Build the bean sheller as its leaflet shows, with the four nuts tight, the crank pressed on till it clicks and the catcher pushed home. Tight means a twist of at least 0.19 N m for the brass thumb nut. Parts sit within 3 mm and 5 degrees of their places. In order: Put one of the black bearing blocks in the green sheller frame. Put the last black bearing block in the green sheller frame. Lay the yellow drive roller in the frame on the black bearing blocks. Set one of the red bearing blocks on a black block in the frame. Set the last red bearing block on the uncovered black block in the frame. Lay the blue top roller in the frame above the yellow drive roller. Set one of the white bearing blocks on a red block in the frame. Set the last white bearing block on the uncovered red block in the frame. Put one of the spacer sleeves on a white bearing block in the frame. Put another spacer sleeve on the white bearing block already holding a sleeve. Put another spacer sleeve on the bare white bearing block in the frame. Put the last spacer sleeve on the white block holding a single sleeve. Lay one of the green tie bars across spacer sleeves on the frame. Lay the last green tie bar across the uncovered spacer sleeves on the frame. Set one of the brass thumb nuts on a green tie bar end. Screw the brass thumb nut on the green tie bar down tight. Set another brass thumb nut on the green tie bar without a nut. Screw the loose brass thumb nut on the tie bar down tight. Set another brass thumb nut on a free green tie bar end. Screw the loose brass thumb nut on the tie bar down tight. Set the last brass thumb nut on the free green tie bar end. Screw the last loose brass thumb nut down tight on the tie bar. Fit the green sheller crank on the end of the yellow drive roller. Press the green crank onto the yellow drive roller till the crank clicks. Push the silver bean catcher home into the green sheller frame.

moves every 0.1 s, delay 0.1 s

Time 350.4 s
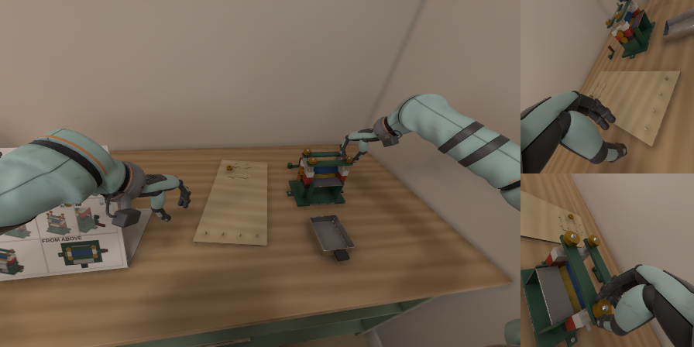C539 R573573366500600501444499583013t504526603i521548605m505555605e619547285 L456577314500600500456500410030t512482605i520439605m505439605e384559261

R501498500t510518495i498493497m499490496
R499498498t499500500i500499500m499500500
Rt499499500i500501500m499501500
Rt500499500i500502500m500501500
Rt501498500i500503500m500501500
Rt501498500i500503500m500502500
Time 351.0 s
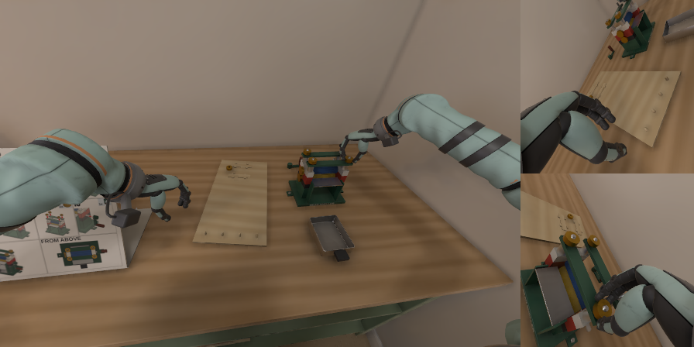C539 R572573366500600501444499583017t502523604i522550605m505557606e619547284 L456577314500600500456500410030t512482605i520439605m505439605e384559261

R500493498t505492500i500511500m500508499
R500483498t507491500i500515500m500510499
R495477503500502499500t508493501i498512500m500507500
R487477512500506499500t506497501i498505500m500501500
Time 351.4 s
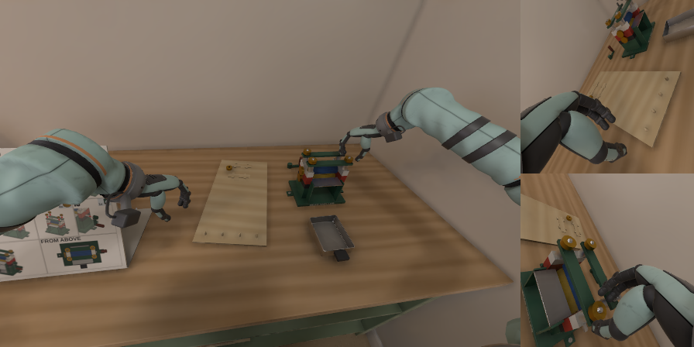C539 R572569366500600501445499583035t508516604i522562605m505565605e619546284 L456576314500600500456500410030t512482605i520439605m505439605e383559261

R478484522500509500500i498500500m500498500
R470494530500512500500
R467502534500515500500t501501500i500499500
R466505535501516500500
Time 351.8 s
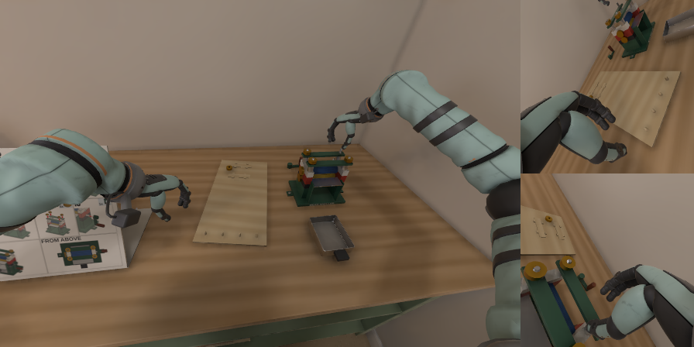C539 R562564377500600500458500591037t512514605i520564605m505564605e609546296 L456577314500600500456500410030t512482605i520439605m505439605e383559261

R467509534501515500500
R468515532501516500500
R471522530501516499500
R474528527501516499500
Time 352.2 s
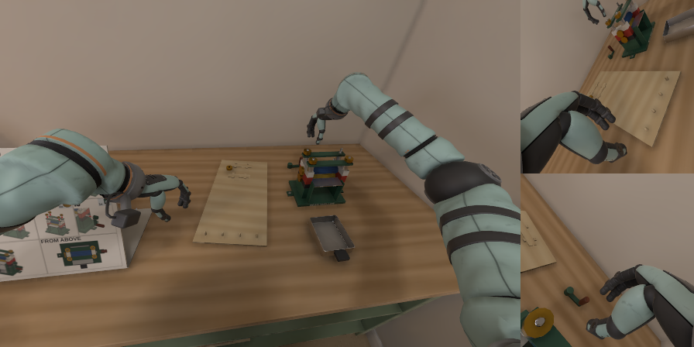C539 R549570392500600499481501598036t512515605i520564605m505564605e592548308 L456576314500600500456500410030t512482605i520439605m505439605e384559261

R476533524501516500500
R478536523502515500500
R481535520502514500500
R484530515501512500500
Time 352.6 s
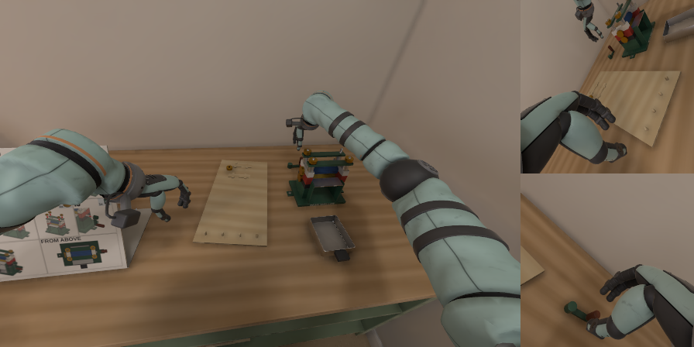C539 R539585404500600499504501600036t512515605i520564605m505564605e575553315 L456576314500600500456500410030t512482605i520439605m505439605e384559261

R490520509501508500500
R496509503
hold
hold
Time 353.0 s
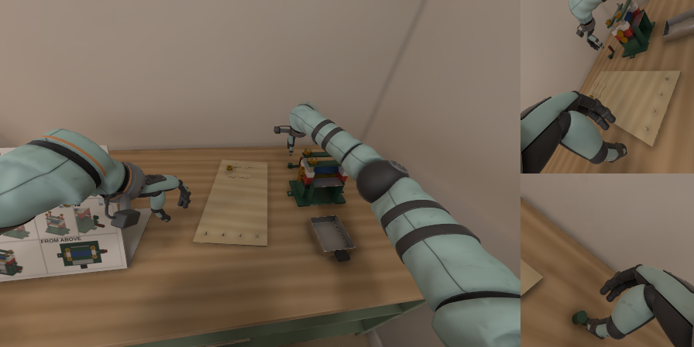C539 R535592408500600500513500599036t512515605i520564605m505564605e565555317 L456576313500600500456500410030t512482605i520439605m505439605e384559260

hold
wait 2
R501499498
hold
hold
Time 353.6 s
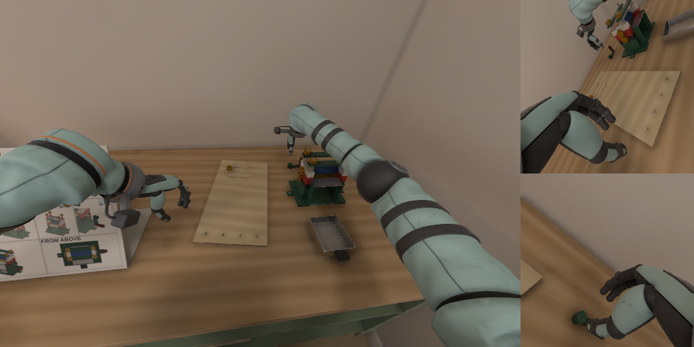C539 R535592408500600500513500599036t512515605i520564605m505564605e565555317 L456576314500600500456500410030t512482605i520439605m505439605e384559261

hold
B499502505
B498507518
B496513535
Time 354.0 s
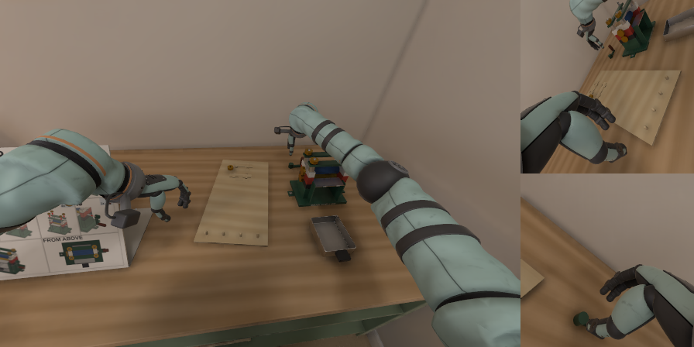C539 R535593408500600500513500599036t512515605i520564605m505564605e565555316 L456576313500600500456500410030t512482605i520439605m505439605e384559261

R496496496500500499500 B494519550
R495496496 B493522558
B493522558
B493519550
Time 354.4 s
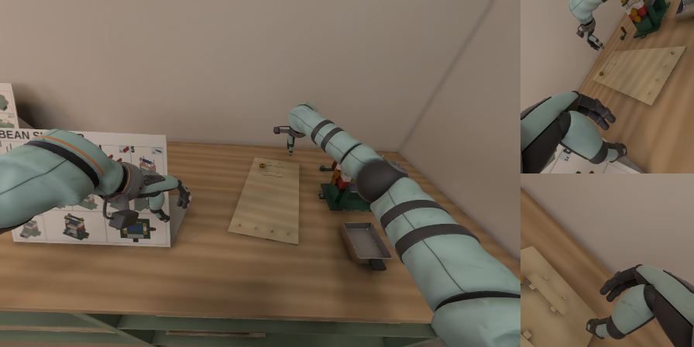C539 R535592408501600500513500599036t512515605i520564605m505564605e568555316 L456577313500600500456500410030t512482605i520439605m505439605e386559263

B495514536
B498506518
hold
hold
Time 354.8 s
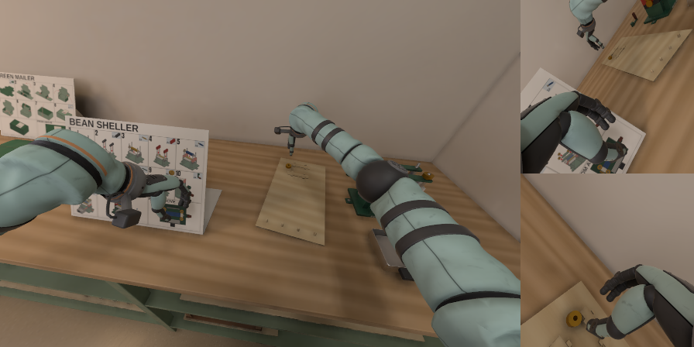C539 R536592408501600500513500599036t512515605i520564605m505564605e566555318 L457577314501600500456501410030t512482605i520439605m505439605e385559262

hold
hold
hold
hold
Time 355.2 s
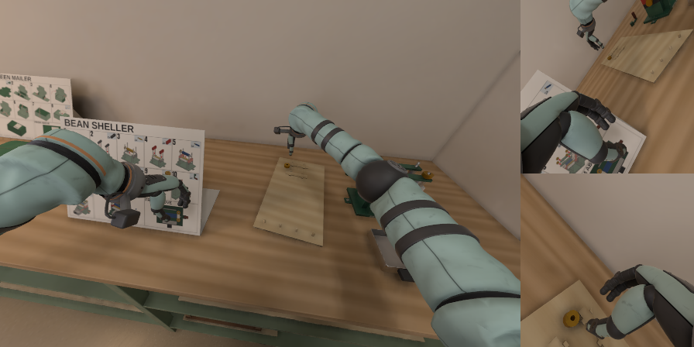C539 R535592408501600500513500599036t512515605i520564605m505564605e564555317 L456576313500600500456500410030t512482605i520439605m505439605e384559260

hold
hold
R500507499t500499500i500501500m500501500
R499515498
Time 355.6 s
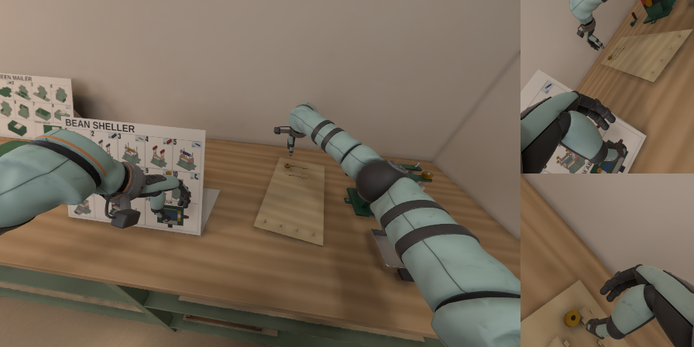C539 R535593408501600500513500599036t512515605i520564605m505564605e564555317 L456576314500600500456500410030t512482605i520439605m505439605e384559260

R499519498
R499517498
R500510498
hold
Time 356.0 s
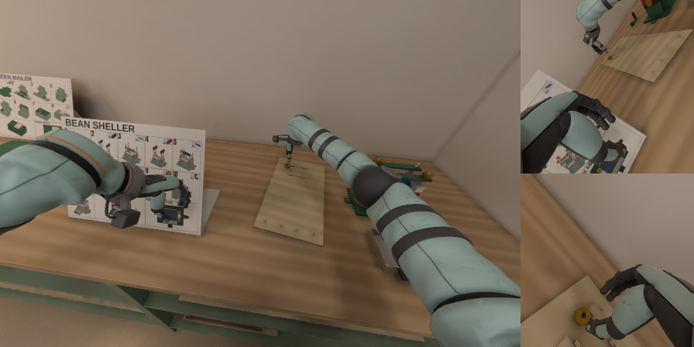C539 R535601408501600500513500599038t512514605i520565605m505565605e563559317 L456576314500600500456500410030t512482605i520439605m505439605e384559261

hold
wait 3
R500497498
hold
R500498497
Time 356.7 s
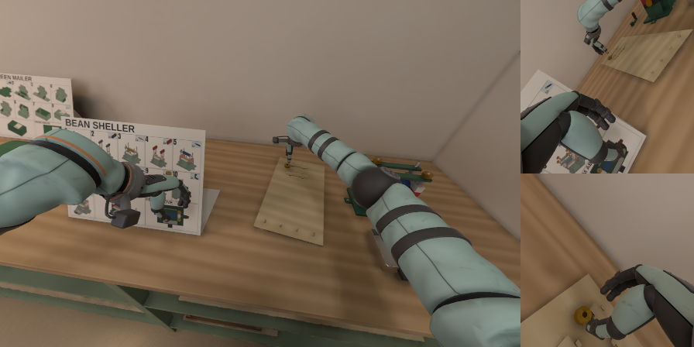C539 R535601408501600500513500599038t512514605i520565605m505565605e563559317 L456576314500600500456500410030t512482605i520439605m505439605e384559261

hold
hold
R500498498500495501500
R500498497500491501500
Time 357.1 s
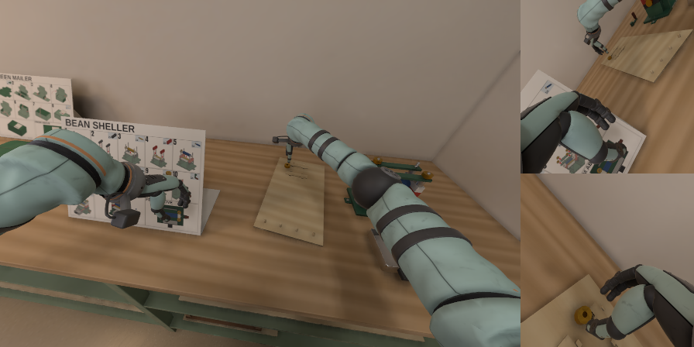C539 R535601408501600500513500599038t512514605i520565605m505565605e563559317 L456576314500600500456500410030t512482605i520439605m505439605e384559261

R500498497501488501500
R500501497501486500500
R501512497500490500500
R501522498500495501500
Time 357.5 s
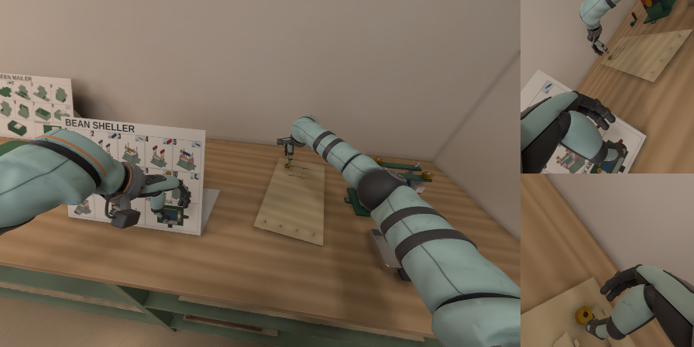C539 R534602408500600500496500600038t512514605i520565605m505565605e567561316 L456576314500600500456500410030t512482605i520439605m505439605e384559261

R500522498
R500516498500500500500
R500507498
R500501497
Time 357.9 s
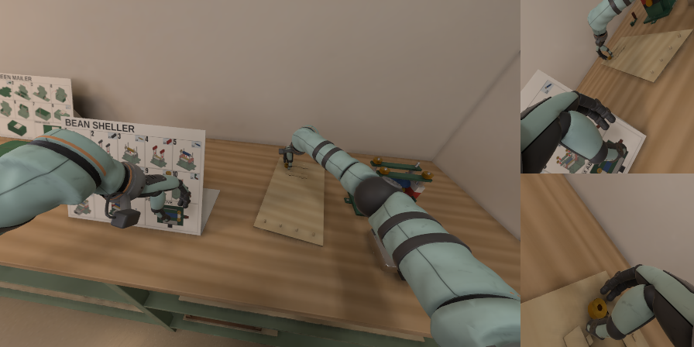C539 R535611408499600500491500600038t512514605i520565605m505565605e566565315 L456576314500600500456500410030t512482605i520439605m505439605e384559260

hold
hold
Rt500503500i500498500m500497500
Rt500505500i500496500m500495500
Ri500496500
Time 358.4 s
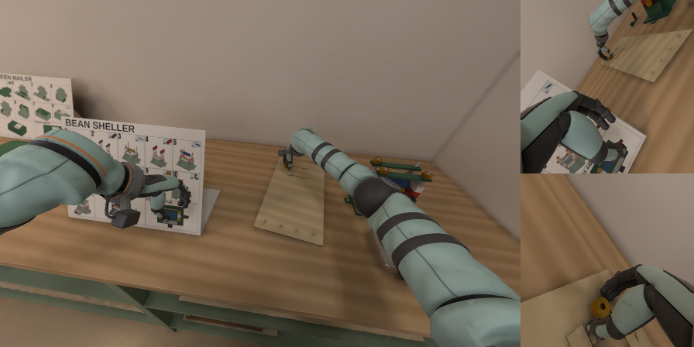C539 R535612408499600500491500600037t512515605i520565605m505565605e566565315 L456576314500600500456500410030t512482605i520439605m505439605e384559261

Rt500505500i500496500m500495500
Rt500504500i500496500m500495500
Rt500504500i500496500m500495500
Rt500505500i500496501m500494500
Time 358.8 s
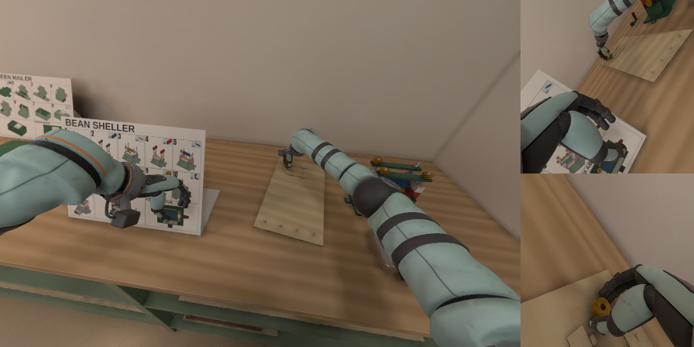C539 R535612407499600500491500600027t512520605i520560605m505560606e566565315 L456576314500600500456500410030t512482605i520439605m505439605e384559260

Rt500505500i500496501m500494500
Rt500505500i500495500m500494500
Rt500501499i500497499m500498499
Rt501508498i499496499m500496498
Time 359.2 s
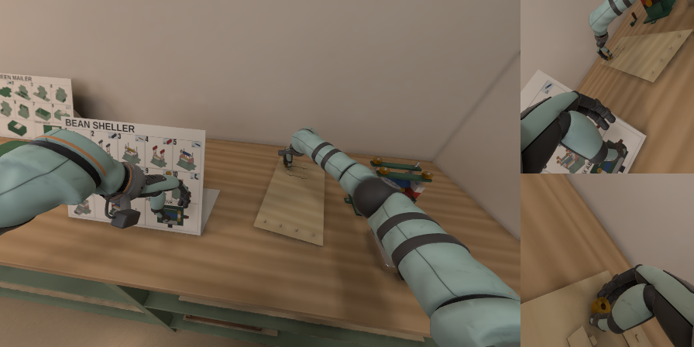C539 R535611408499600500491500600020t512523605i520556606m505555606e566565315 L456576314500600500456500410030t512482605i520439605m505439605e384559261

Rt501515496i499494498m500494497
R500496498t502519494i498492498m500492497
R500488498
R501478498i499491497m500491496
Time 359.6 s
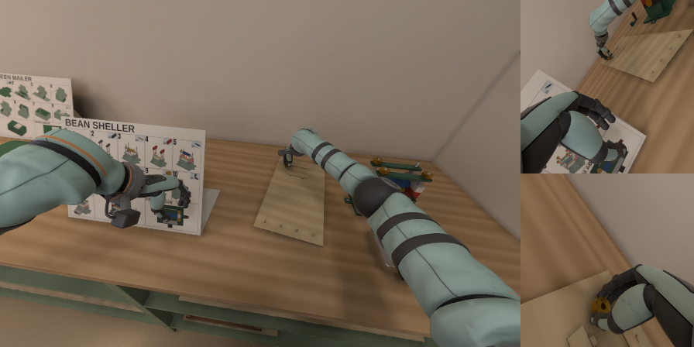C539 R535611407499600500491500600018t512524605i520555606m505554606e566565315 L456576314500600500456500410030t512482605i520439605m505439605e384559261

R501465497500499500500i499490497
R503456495500497500500
R510456491500492500500
R515459487500486500500e522484497
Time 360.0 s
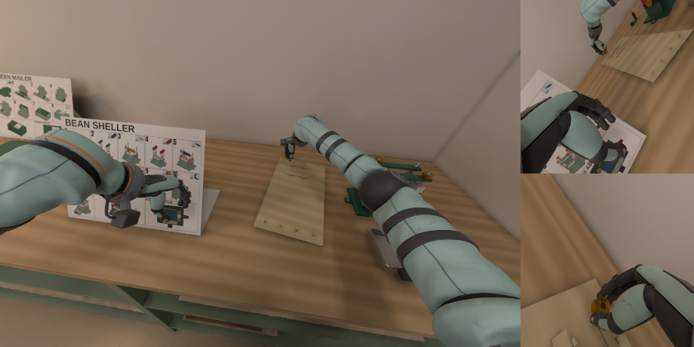C539 R535598407499600500490500599017t513524604i521555605m506554605e569560316 L456576313500600500456500410030t512482605i520439605m505439605e384559260

R519463485500483500500
R520466485500482500500
R520470485500482500500
R521471484499482500500
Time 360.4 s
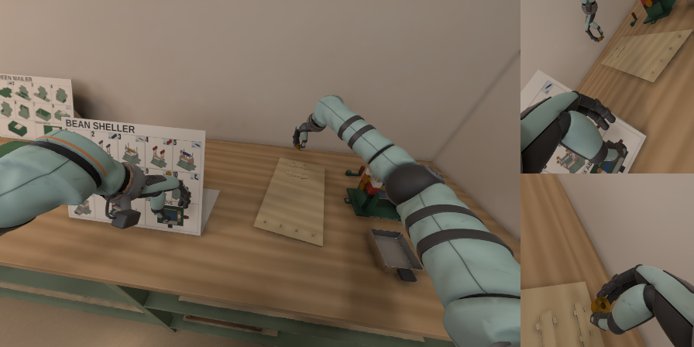C539 R543582402500600501467499594017t513524604i521555605m506554605e580554314 L456577314500600500456500410030t512482605i520439605m505439605e383559261

R522473483499482500500
R523476483500482500500
R525479481500482500500
R526482480499482500500
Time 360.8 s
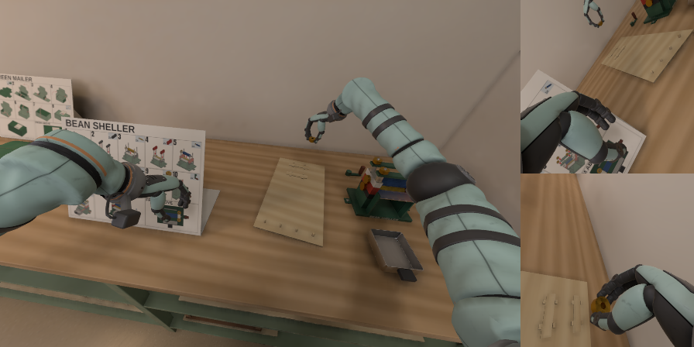C539 R552571395500600501443499582017t513524604i521555605m506554605e587551311 L456577314500600500456500410030t512482605i520439605m505439605e384559261

R528485480499482500500
R529489479499482500500
R530492478500482500500
R531494477500482500500
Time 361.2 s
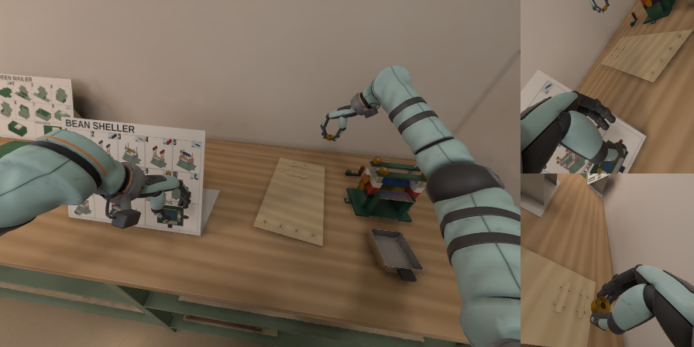C539 R564565387500600500423500563017t513524604i521555605m506554605e594549307 L456577314500600500456500410030t512482605i520439605m505439605e384559261

R532495476499483500500
R531495477499483500500
R526496480499485500500
R521497483499488500500
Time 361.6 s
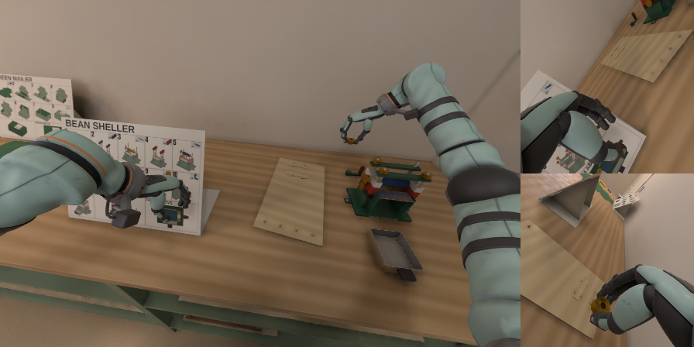C539 R578563378500600500409499541017t513524604i521555605m506554605e600547304 L456577314500600500456500410030t512482605i520439605m505439605e383559261

R511498490499493500500
R503498496
hold
R499499498
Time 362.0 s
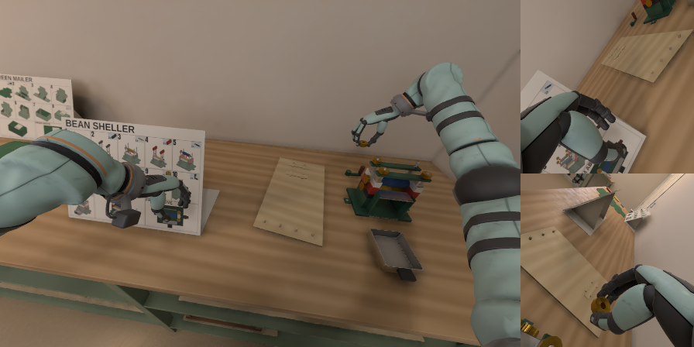C539 R584563374499600500405499530017t513524604i521555605m506554605e601546303 L456577314500600500456500410030t512482605i520439605m505439605e383559261

B500499499
B498490492
B495476481
B492463470
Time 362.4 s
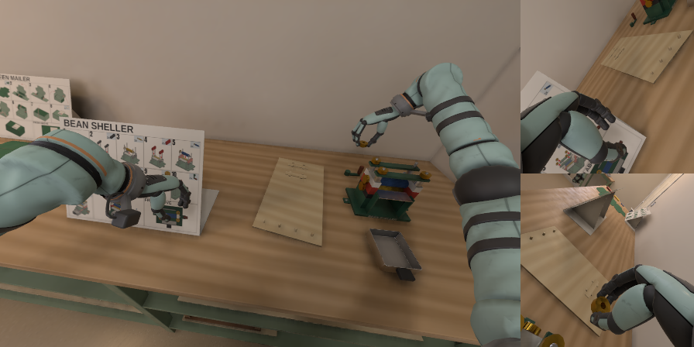C539 R584562374500600499405500530017t513524604i521555605m506554605e603546303 L456577314501600500456500410030t512482605i520439605m505439605e385559261

B491457465
B491459467
Rt503517494m499492497 B494470477
B497487490
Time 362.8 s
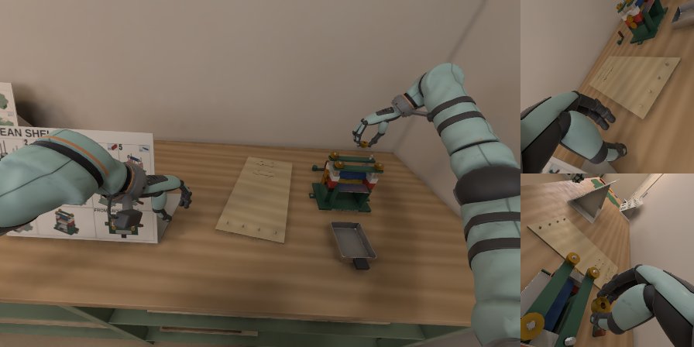C539 R584564373499600499405499530017t513524604i521555605m506554605e599546302 L456576314499600500456500410030t512482605i520439605m505439605e382559260

hold
hold
hold
hold
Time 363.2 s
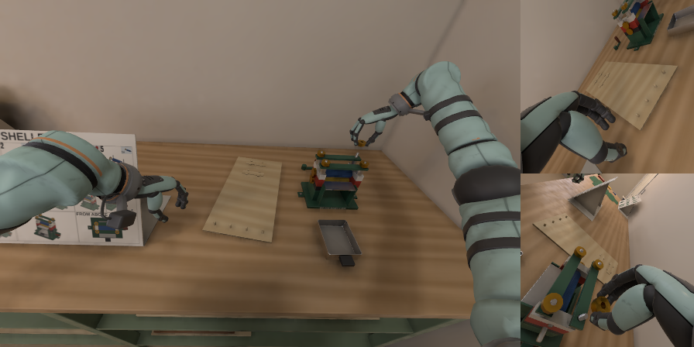C539 R583562374500600499405500530017t513524604i521555606m505554605e602546303 L455577314501600500456500410030t512482605i520439605m505439605e384559260

hold
hold
hold
hold
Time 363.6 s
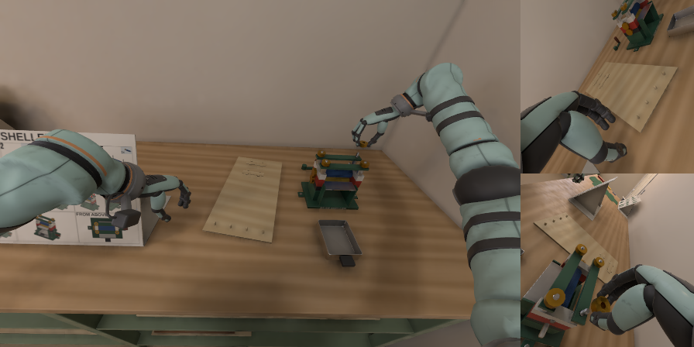C539 R584563374499600499405499530017t513524604i521555606m505554605e600546303 L456576314500600500456500410030t512482605i520439605m505439605e382559261

hold
R500501498
R501503499
R501502499
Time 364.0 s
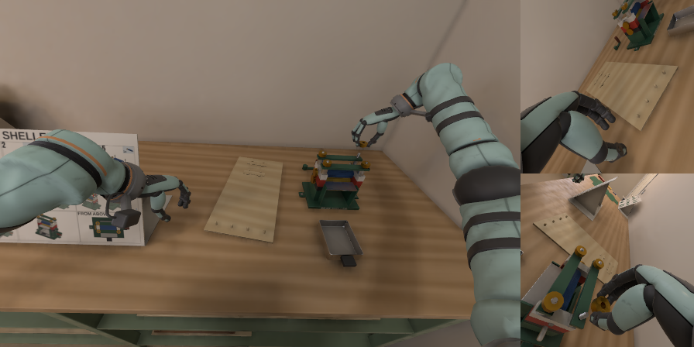C539 R584563374500600499405500530017t513524604i521555606m505554605e601546303 L456577314500600500456500410030t512482605i520439605m505439605e384559261

R499499498
hold
hold
hold
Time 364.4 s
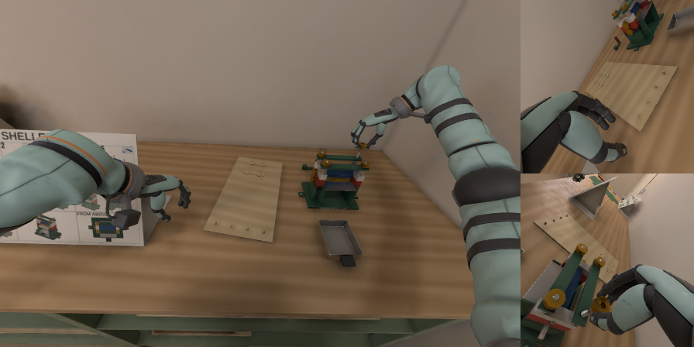C539 R584564374499600499405500530017t513524604i521555606m505554605e601547303 L456577314500600500456500410030t512482605i520439605m505439605e383559261

hold
R500499498500500501500
R501501498
R501506498500500501500
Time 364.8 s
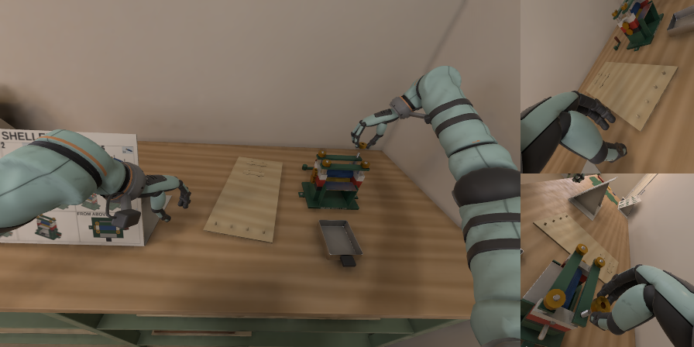C539 R584564374499600499405499530017t513524604i521555606m505554605e601547303 L456577314500600500456500410030t512482605i520439605m505439605e383559261

R500510498t501517495
R499510498
R499507498
R499503498
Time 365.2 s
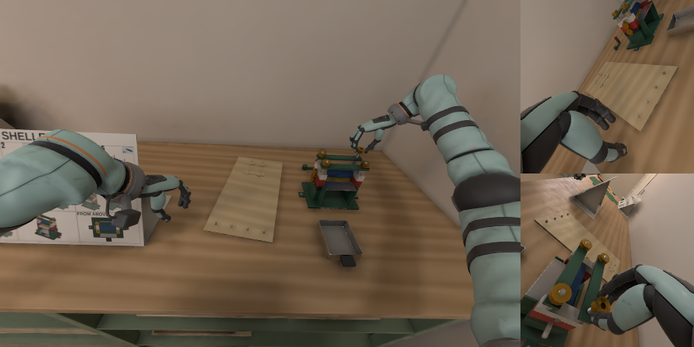C539 R584569374498600499405498530017t513524604i521555606m505554605e602550302 L456577314500600500456500410030t512482605i520439605m505439605e383559261

hold
hold
hold
R499501498
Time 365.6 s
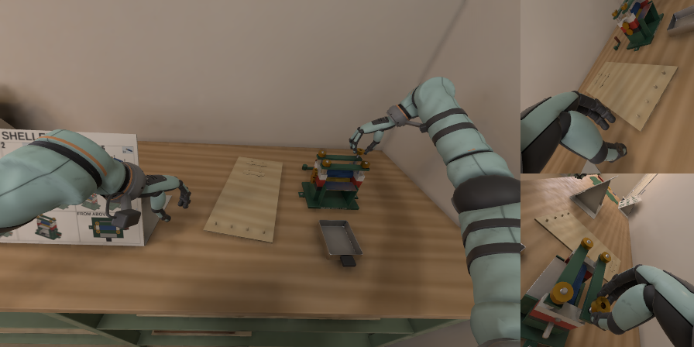C539 R584570374498600499405498530017t513524604i521555606m505554605e602550302 L456577314500600500456500410030t512482605i520439605m505439605e383559261

R499503498
R499504498499500500500
R499504498
R499502498
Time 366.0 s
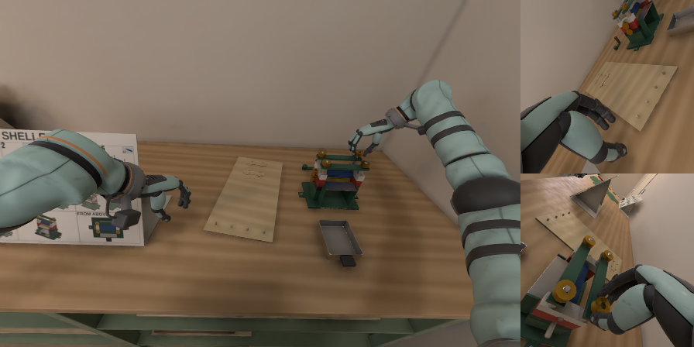C539 R584572374498600498405499530017t513524604i521555606m505554605e603551302 L456577314500600500456500410030t512482605i520439605m505439605e383559261

R499499498500500499500
hold
hold
R500499498500523499500
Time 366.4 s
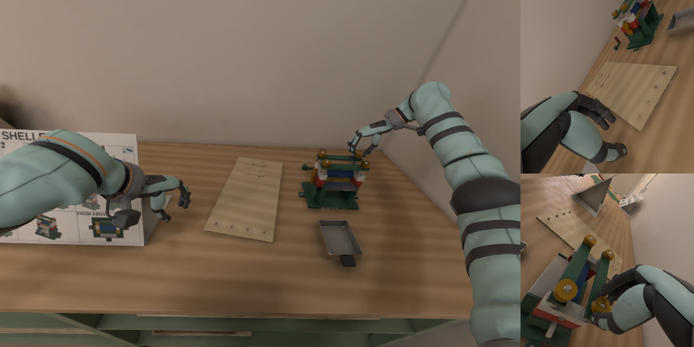C539 R584573374499600498405499530017t512524604i521555606m505554605e603552302 L456577314500600500456500410030t512482605i520439605m505439605e384559261

R500499498500546499500
R500498498500553499500i498490497m500493498
R500498498500554499500
R499499498500554499500
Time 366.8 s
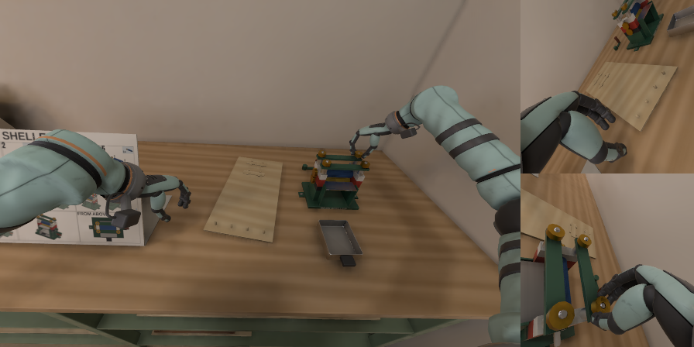C539 R584573374500600497442502581017t512525604i521555606m505554606e614552291 L456577314500600500456500410030t512482605i520439605m505439605e383559261

R499499499500554499500
R500499499500555499500
R500499499500551499500
R500498499500531499500
